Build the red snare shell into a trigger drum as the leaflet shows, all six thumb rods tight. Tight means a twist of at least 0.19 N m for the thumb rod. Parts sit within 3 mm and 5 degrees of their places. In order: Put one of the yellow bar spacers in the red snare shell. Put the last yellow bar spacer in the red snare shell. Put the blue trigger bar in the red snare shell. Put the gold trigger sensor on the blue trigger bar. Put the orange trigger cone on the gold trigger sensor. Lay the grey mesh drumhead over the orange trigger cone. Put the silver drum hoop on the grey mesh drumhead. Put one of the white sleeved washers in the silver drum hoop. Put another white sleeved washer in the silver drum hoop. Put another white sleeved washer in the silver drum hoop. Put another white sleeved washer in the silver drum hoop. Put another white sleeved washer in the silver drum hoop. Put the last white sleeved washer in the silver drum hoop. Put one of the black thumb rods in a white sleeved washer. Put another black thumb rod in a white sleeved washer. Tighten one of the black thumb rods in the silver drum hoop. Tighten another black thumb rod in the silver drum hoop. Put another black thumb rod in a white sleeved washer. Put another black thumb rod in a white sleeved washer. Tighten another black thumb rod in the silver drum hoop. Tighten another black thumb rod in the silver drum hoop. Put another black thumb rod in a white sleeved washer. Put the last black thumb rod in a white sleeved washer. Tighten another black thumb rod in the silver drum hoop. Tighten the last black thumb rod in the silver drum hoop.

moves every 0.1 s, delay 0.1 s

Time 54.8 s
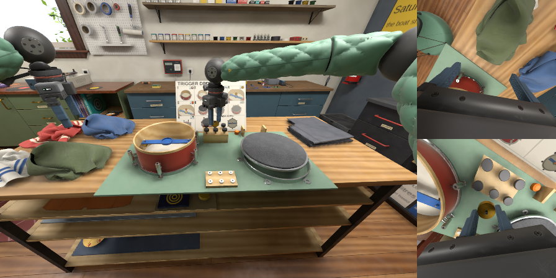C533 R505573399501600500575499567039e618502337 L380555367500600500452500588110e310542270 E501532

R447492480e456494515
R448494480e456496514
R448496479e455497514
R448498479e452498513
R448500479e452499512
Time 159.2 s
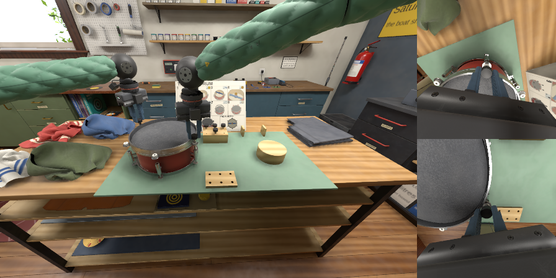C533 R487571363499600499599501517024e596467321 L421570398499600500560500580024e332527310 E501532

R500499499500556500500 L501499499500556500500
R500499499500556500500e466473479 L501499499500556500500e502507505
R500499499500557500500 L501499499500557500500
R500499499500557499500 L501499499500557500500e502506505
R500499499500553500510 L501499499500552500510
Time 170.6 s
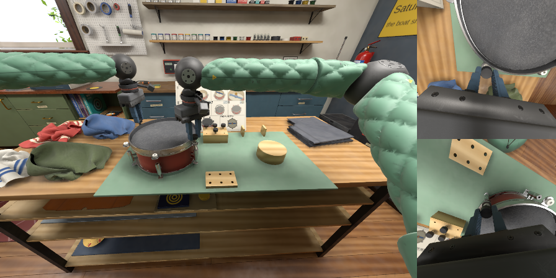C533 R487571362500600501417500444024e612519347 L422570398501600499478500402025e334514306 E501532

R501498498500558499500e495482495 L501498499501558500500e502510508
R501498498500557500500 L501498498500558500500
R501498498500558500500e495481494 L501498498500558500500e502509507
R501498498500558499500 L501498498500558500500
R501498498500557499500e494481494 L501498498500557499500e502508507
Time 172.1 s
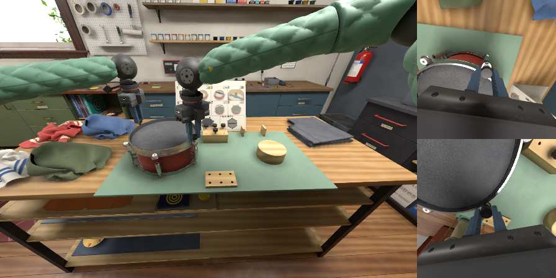C533 R487571362500600499581501558024e605483331 L421570398499600500519500598025e332527310 E501532

R501498499500558500500 L501498499500558500500
R501498499501558500500 L501498499500558500500e502505505
R501498499501558500500 L501498499500559500500
R501498499500558499500e472470481 L501498499501559500500
R501498499500557500500 L501498499500557500500
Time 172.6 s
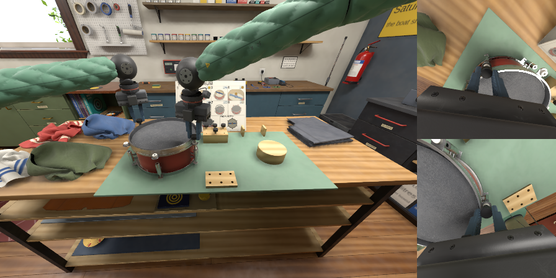C533 R487571362499600500591501458024e596466321 L422570398500600500595500532025e332530310 E501532

R501498499500558500500 L501498499500558500500e502507505
R501498499500554499510 L501498499500554499510
R501498499501534499500 L501498499500534499500
R501498499501507499500 L501498499500508500500
R501498499500477500500 L501498499500478500500e503496503
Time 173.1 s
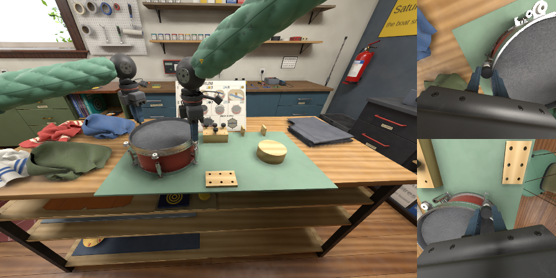C533 R487571363499600500523501403024e583452308 L422570398501600500584500445028e332533311 E501532

R502499499500455500500 L502498499500455500500
R502499500500445500500 L502498499500444500500e503494502
R501499499500443500500 L502499499500443500500
R500498498500443501500e520536529 L500498499500444500500e503495502
R500499498500443501500 L499499498500443500500
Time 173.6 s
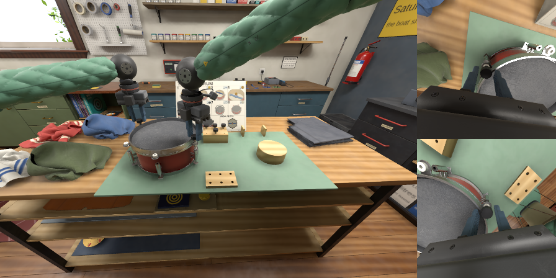C533 R487571363499600500582500443034e594464319 L422570398500600501599500514035e332530310 E501532

R501499499500443500500 L500497498500443500500e504494503
R501499499500443500500 L501498499500442500500
R501499499500443500500e510534523 L502498500500443501500e504494505
R501499499500444500500 L501499499499443501500
R501499499500443500500e507532520 L501498498500443500500e504494503
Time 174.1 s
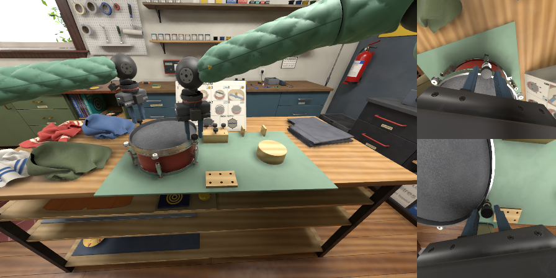C533 R487571362500600499591501542034e604480329 L422571398499600501538500592035e332527310 E501532

R501499498500442501500 L501498498500442500500
R501498498500443501500e506531518 L501498498500443500500e504494503
R501499499500444500500 L501498499500443500500
R501499499500443500500e501528516 L501498499500443500500e504494503
R501499499500443500500 L501499499500443500500
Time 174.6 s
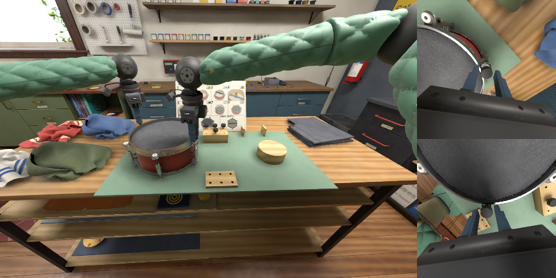C533 R487571362500600499511501599034e609495337 L422570398499600500440500580035e333524309 E501532

R501498499500442500500e501528514 L501498499500442500500e505494503
R501499499500444500500 L501498498500444500500
R501499499499443500500e500526512 L501497498500443500500e504493502
R501499499500443500500 L501498499500443500500
R501499499500443500500e499524511 L501498499500443500500e505492503
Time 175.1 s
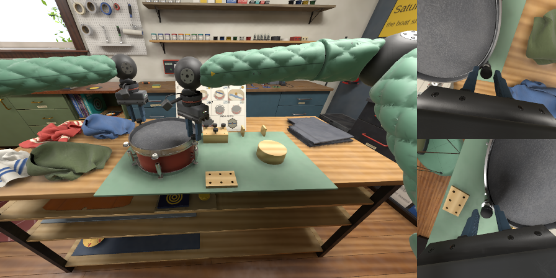C533 R487571362501600500420501560034e611507343 L422571398500600499401500490035e333520308 E501532

R501499499500443500500 L501499499500443500500
R500499499500443500500e498523509 L501498499500443500500e505492503
R501499499500442500500 L501498499500442500500
R501498499500443500500e498522508 L501497499500443500500e506492503
R501499499500442500500 L501498499500442500500
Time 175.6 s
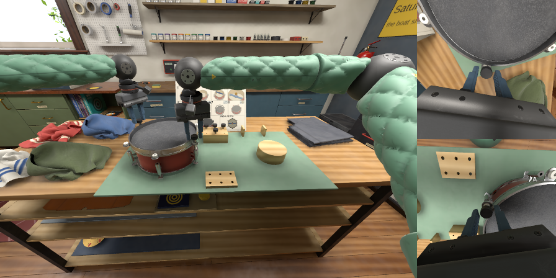C533 R487571362501600501407501462034e612518347 L422571398501600499458500409035e334515306 E501532

R500499498500443500500e497522508 L502498499500443500500e506491503
R500499499500447500466 L501499499500447500466
R501499499500464500500 L501498499500464500500
R501499499500485500500 L501498499500485500500
hold
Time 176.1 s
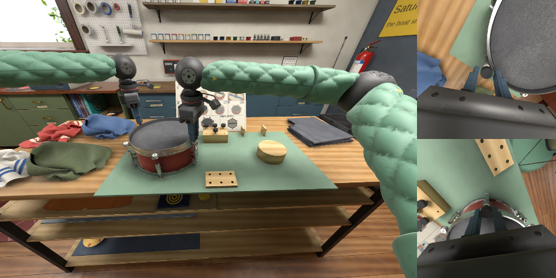C533 R487571362500600501473501404025e612527349 L422571398501600500546500411025e335511305 E501532

hold
R501499499500500500500
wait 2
R501499499500523500500e498494499 L501498499500523500500e503503506
R501499499500546500500 L501498499500546500500
R501499499500558500500e498484496 L501498499500557500500e501510508
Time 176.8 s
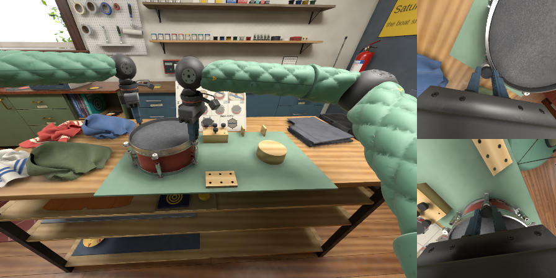C533 R487571362500600501457501410024e612526349 L422571398501600500530500405025e335511305 E501532

R501499499500559500500 L501498499500558500500
R501499499500558500500e497483496 L501498499501559500500e501510508
R501499498500558499500 L501498499500559500500
R501499498500558499500 L501498499500559500500e501510508
R501499498500558499500 L501498499500558500500
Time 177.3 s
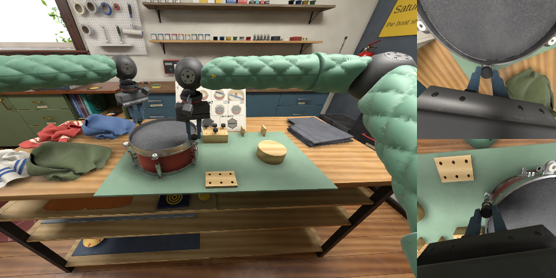C533 R487571363501600500400501493024e611516346 L421571398500600499432499427025e334516307 E501532

R501499498500557500500e495482494 L501498498500557500500e502509507
R501499498500557500500 L501498498500557499500
R501499498500558499500 L501498498500557499500e502509507
R501499498500557499500 L501498498500557500500
R501499498500558499500e493480493 L501498498500559500500e502508507
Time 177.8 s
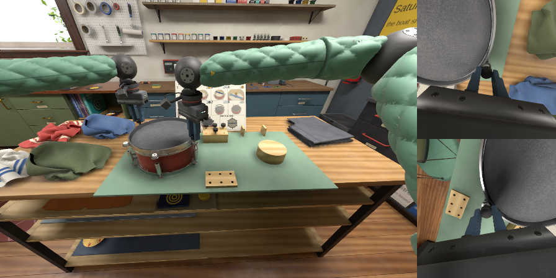C533 R487571362501600499443501582024e610505342 L421571398499600499402500521025e333521308 E501532

R501499498500557500500 L501498499500557500500
R500499498500558500500e492478492 L501498499500558500500e502508507
R500499499500557500500 L500498499500557500500
R500499499500557500500e489478491 L500498499500557500500e502508506
R500499499500557500500 L500498499500557500500
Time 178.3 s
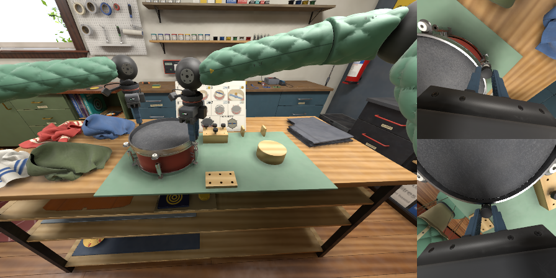C533 R487572362500600499541501591024e608492336 L421571398499600500468500595025e332525309 E501532

R500499499500558499500 L501498499500558500500e501508505
R500499499500558499500 L501498499500558500500
R500499499501557500500e484473486 L501498499500557500500e502507505
R500499499501557500500 L501498499500557500500
R501499499501557500500e479472484 L501498499500558500500e502507505
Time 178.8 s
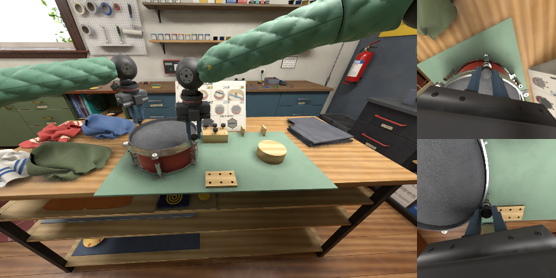C533 R487571362499600499600501510024e603478328 L421571398499600501566500575025e332528310 E501532

R501499499500557500500 L501498499500557500500
R501499499500558500500 L501498499500558500500e502506505
R501499499500558499500 L501498499500558500500
R501499499500558499500e466470479 L501498499500558500500e502507505
R501499499500553499510 L501497499500553500510
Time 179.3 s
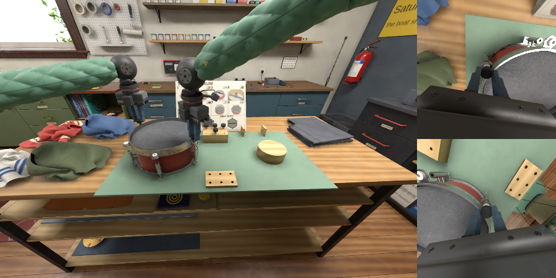C533 R487571363499600500559501419024e593461317 L422571398500600501598500481025e331531311 E501532

R501499499501533500500 L501497499500534500500
R501498499501508500500 L501497499500508500500
R502498499500478500500 L502498499500478500500e502497502
R502499499500455500500 L502498499500456500500
R502499500500446500500 L502498499500446500500e502495501
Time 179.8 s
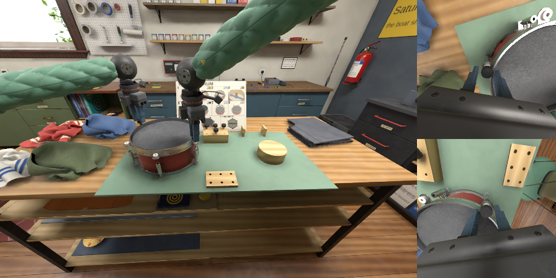C533 R487572363499600500544501410034e587455311 L422571399500600501593500464035e332533311 E501532

R501499499500444500500 L501499499500444500500
R500499498500444500500e518535529 L500498498500444500500e503495502
R500499498500443500500 L500499498500443500500
R500498498500444500500 L501498499500443500500e504494503
R502499499500444500500 L501499499500443500500
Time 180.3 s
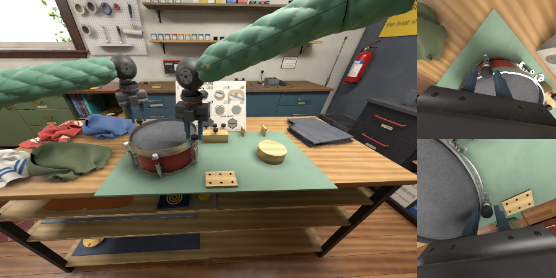C533 R487572362499600499599501490034e600471324 L422571398500600501580500560035e332530310 E501532

R502499499500444500500e510533522 L501497499500444500500e504495503
R501499499500444501500 L501498499500444500500
R500499499500444500500e506531520 L500498499500444500500e504494504
R501499499500444500500 L500498498499444500500
R501498499500443500500e504530517 L501498498499443500500e505494504
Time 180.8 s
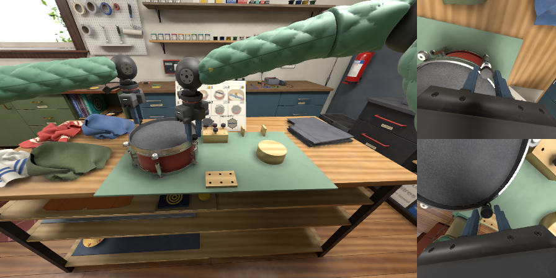C533 R487572362500600499561500580034e606487333 L421571398499600500490500600035e332526309 E501532

R502499499500444500500 L501499499500444501500
R501499499500443500500e502528515 L501498499500443501500e505493503
R501499499500444500500 L501498499500443500500
R501499499499443500500e501527514 L501498499500443500500e504494503
R501499499499448500466 L501498498500448500466
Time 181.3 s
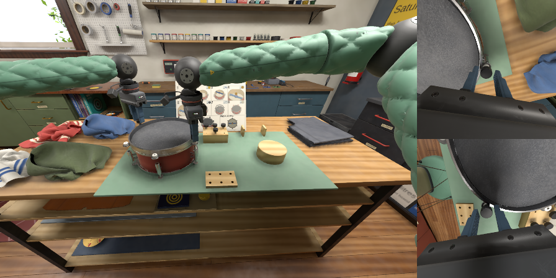C533 R487571362501600500464501593034e610500340 L421571398499600499410500544035e333522309 E501532

R501499499500466500500 L502498498500465500500
R501499499500485500500 L501499499500485500500
hold
hold
hold
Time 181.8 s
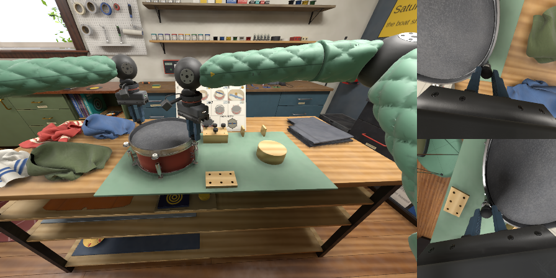C533 R487571363501600500429501571025e610507343 L422571398500600499400500503025e333521308 E501532

hold
R501499499500521500500e497494498 L501498499500521500500e503502505
R501499499500542500500 L501498499500542500500
R501499498500551500500e495483494 L501498499500552500500e502507506
R501499499501551500500 L501498499500552500500
R501499499501551500500e493481493 L501498499501552500500e502507506
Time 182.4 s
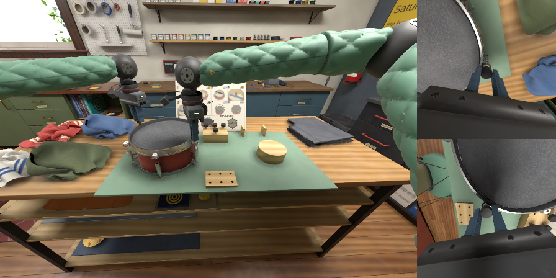C533 R487571362501600499478501597025e610501340 L421571398499600499417500556025e333522309 E501532

R501499499500552500500 L501498499500552500500
R501499499500552500500e491480492 L501498499500551500500e502507506
R501499499500552500500 L501498499500551500500
R501499499500551499500 L501498499500552500500e501507505
R501499499500551499500 L502498499500552499500
